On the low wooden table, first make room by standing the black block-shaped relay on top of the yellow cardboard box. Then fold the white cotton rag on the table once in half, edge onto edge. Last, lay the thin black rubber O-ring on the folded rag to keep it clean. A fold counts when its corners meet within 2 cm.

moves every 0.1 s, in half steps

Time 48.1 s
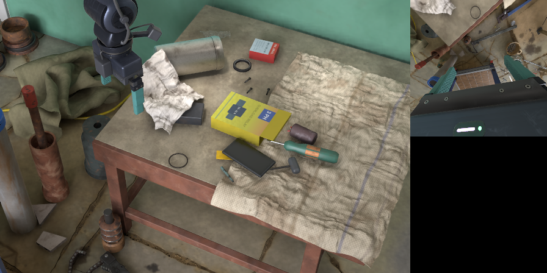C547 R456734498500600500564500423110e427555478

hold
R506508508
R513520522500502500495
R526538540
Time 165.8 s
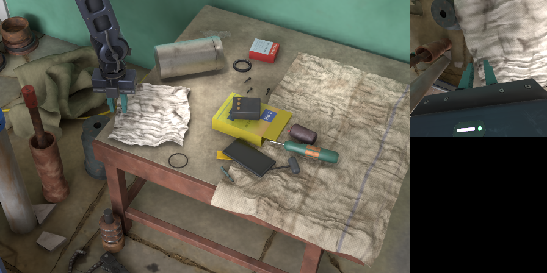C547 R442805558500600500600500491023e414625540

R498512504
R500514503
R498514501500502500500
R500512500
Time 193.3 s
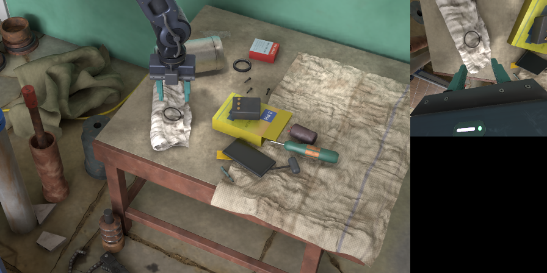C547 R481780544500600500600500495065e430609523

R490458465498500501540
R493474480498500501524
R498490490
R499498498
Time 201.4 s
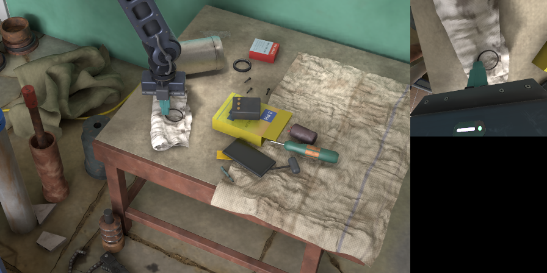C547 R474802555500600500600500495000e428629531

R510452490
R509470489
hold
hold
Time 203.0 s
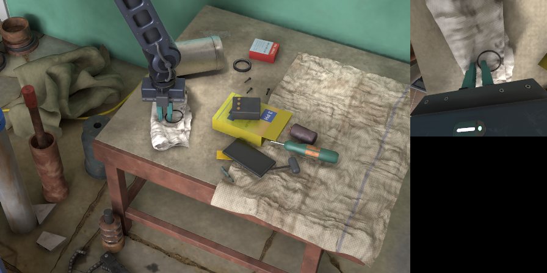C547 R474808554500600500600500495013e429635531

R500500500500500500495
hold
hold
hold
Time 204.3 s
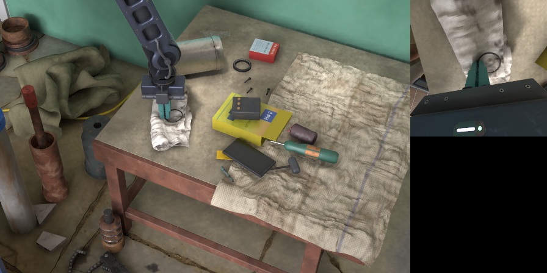C547 R474805554500600500600500495003e428633531

R502466499
R503470498
R502482496
hold
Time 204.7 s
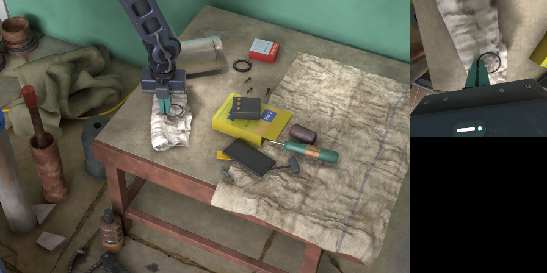C547 R474801553500600500600500495003e428628530

hold
hold
R515494487
R531488471
R553486450
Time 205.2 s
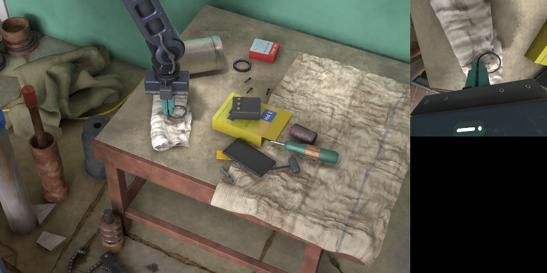C547 R478799550500600500600500495003e430627528

R562490439
R569498432e548504454
R571504431
R566516437
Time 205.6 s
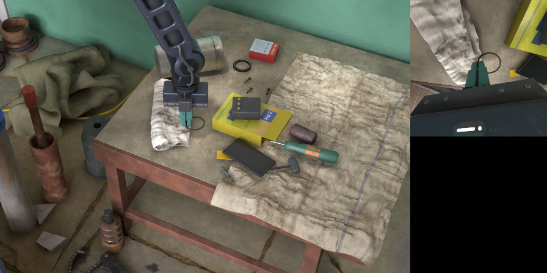C547 R490799538500600500600500495003e439627520

R555524446
R535536466
R519542479
R507540493
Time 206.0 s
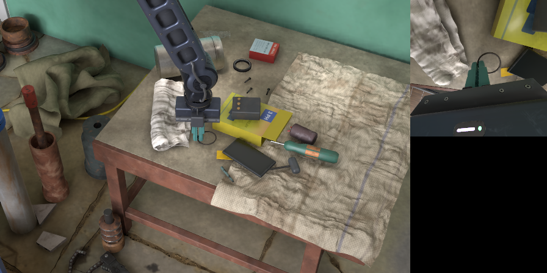C547 R496806532500600500600500495003e445633514

R503530498500500500511
R500518500
hold
hold
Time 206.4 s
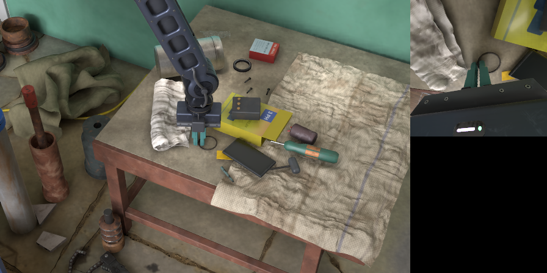C547 R497809532500600500600500495014e446637514

hold
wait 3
R500476500
R498452501
R493428515
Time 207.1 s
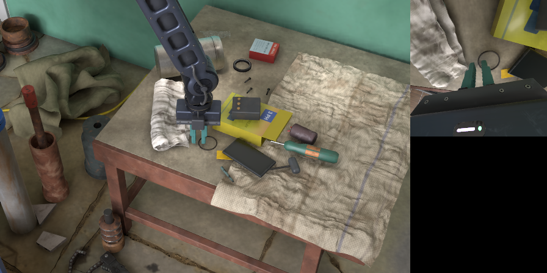C547 R497805532500600500600500495014e445634513

R482424530503498500500
R465438561507498500500e476440514
R451462583513498501500e475462517
R439486604514498500500
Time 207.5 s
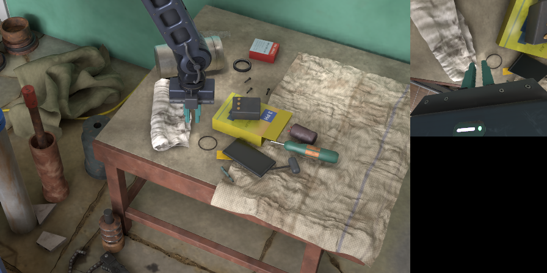C547 R491794541500600504600501496014e441623516

R439492604514496500500
R437496605514496500500
R440496606514496500500
R437496608514498500500
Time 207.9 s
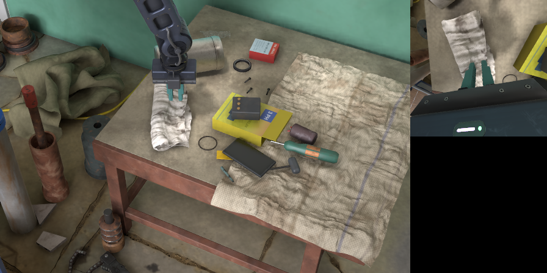C547 R480793561500599513600500499014e437621520

R438498607516498501497
R441504600514498500500
R447516591513496501500
R466536563510498500500
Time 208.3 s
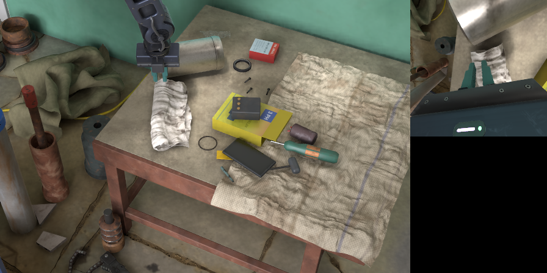C547 R469794580500598522600500500013e434624524

R491556529
R510564503
R517556496
R517542493e506542498
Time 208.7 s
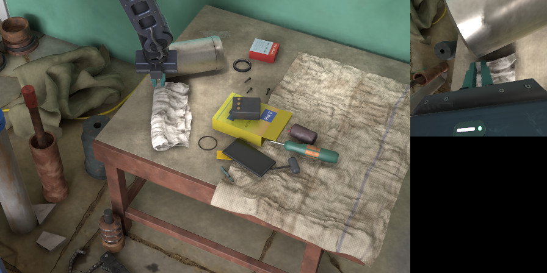C547 R469804583499597524600501500011e436635524

R511528495e503530500
R506514498
hold
R502502499
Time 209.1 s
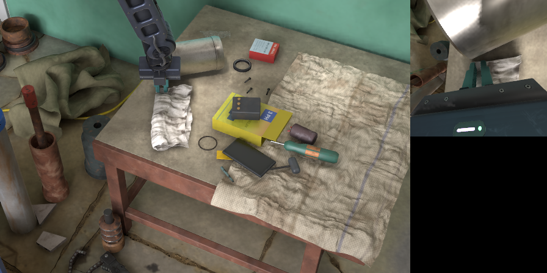C547 R470808582499597524600501500011e436639524

hold
hold
R499482496
R500464490
R504440475497500500500
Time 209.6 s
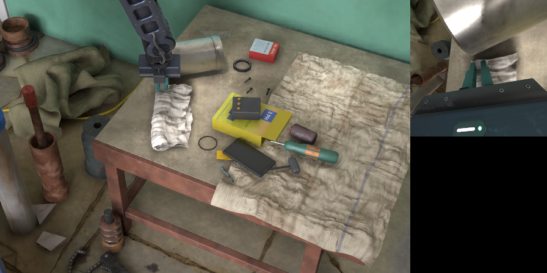C547 R470804581499597524600501500011e437636523

R508434460490500500500
R515442438483500500500
R520460425476500500500
R525476421473500500500
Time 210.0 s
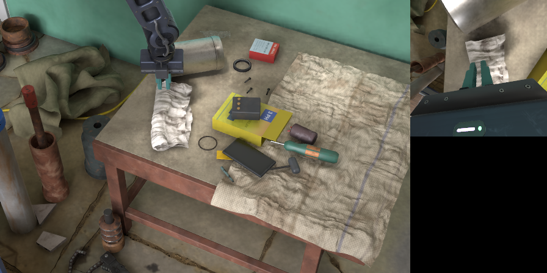C547 R473795569500599513600500500011e433624525

R524484430474500501500
R520490445478500501500
R515494458484500499500
R506496477
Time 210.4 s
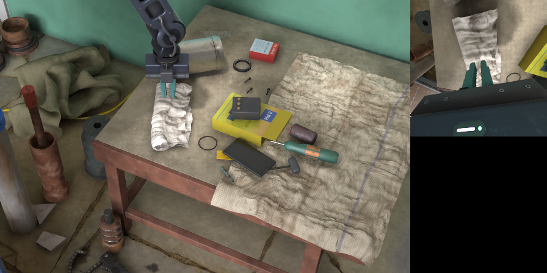C547 R477793560500600501600500501011e427623530

R503498490
R502500499498500501500
R500500500
hold
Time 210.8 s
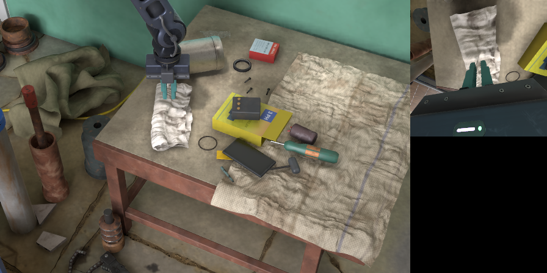C547 R477793559499600500600501501011e426623531

R500498500500500500540
R500500500500500500540
R500500500500500500540
R500500500500500500540
R500500500500500500540
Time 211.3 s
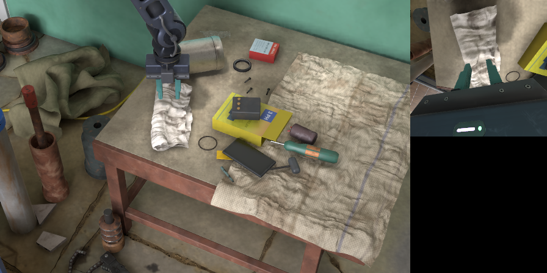C547 R477793559499600500600501501045e426623531

R500500500500500500540
R500500500500500500540
R500498500500500500535
hold
